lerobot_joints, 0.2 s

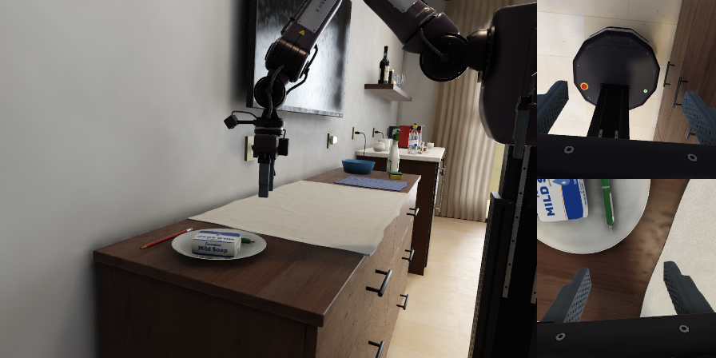R joints -8 137 -49 114 -21 25 3, 274 -554 933, 0 0 -100, -95 -32 0, 70. L joints 134 7 -105 121 -59 32 -153, 306 -38 1055, 0 0 -100, 0 -100 0, 110. Torso joints 738. Camera 1005 -196 1083, -89 -43 -16, -44 90 5
{"right_j1.pos": -8.4, "right_j2.pos": 137.0, "right_j3.pos": -48.7, "right_j4.pos": 113.8, "right_j5.pos": -21.4, "right_j6.pos": 24.7, "right_j7.pos": 2.8, "right_grip.pos": 64, "left_j1.pos": 133.6, "left_j2.pos": 7.0, "left_j3.pos": -105.0, "left_j4.pos": 120.6, "left_j5.pos": -58.7, "left_j6.pos": 32.4, "left_j7.pos": -153.1, "left_grip.pos": 100, "t1.pos": 738.2}

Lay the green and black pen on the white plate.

{"done": true}
